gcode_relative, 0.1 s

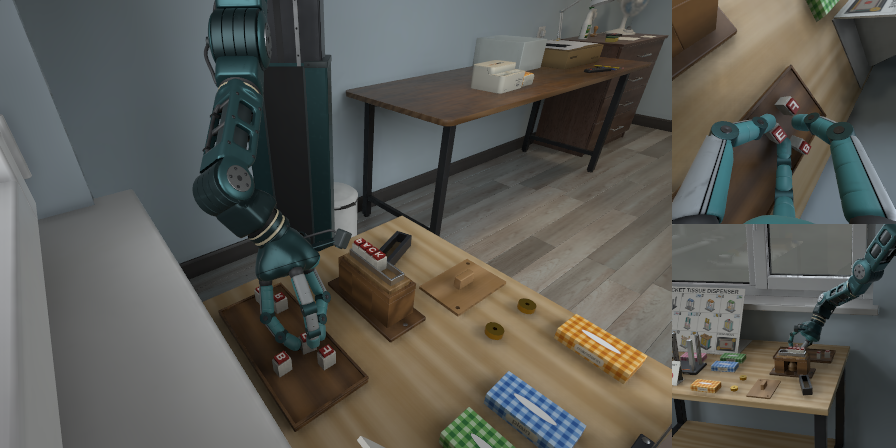R 565 145 40, 55 33 -77, 77 -55 32, 24, tips 0 -20 153, 17 10 153, -19 11 153. Base. Camera 943 224 470, -85 -8 -53, -8 100 -2

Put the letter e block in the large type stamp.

G91 G1 X-0.3 Y0.6 Z4.4 A0.0 B0.0 C0.0 S6.6
M100 (thumb) 0.0 1.0 0.0
M100 (middle) 1.0 -0.3 0.1
